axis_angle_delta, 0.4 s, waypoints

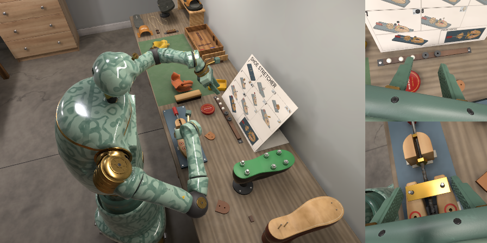R 376 81 67, -5 59 -81, 100 9 0, 84. L 571 239 191, 56 -15 -82, -23 -97 2, 45. Base. Camera 292 -664 1015, 7 66 -75, 99 -15 -4

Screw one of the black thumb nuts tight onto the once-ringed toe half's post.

right position: 0.8 -2.8 5.2; rotation: -0.29 -0.25 -0.93 6.3
left position: 1.0 -0.4 -1.3; rotation: -0.46 0.25 0.85 30.6
base: 0.0 0.0 0.0
